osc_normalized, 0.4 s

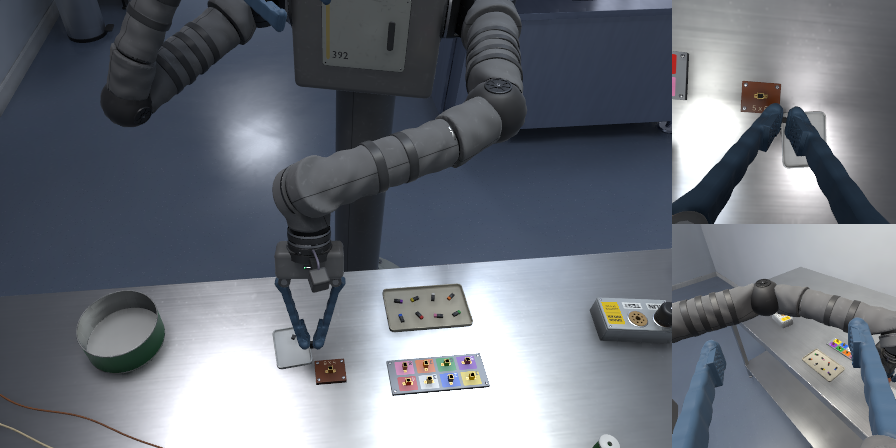R 336 -75 1333, 36 90 -25, 93 -36 8, 124. L 713 2 970, 38 7 -92, 18 -98 0, 4. Camera 1153 109 1705, -68 -11 -72, -16 99 1

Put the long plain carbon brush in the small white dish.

[0.000, 0.000, 0.000, 0.000, 0.000, 0.000, -1.00, -0.073, -0.148, -0.191, -0.006, -0.006, -0.128, 1.00]
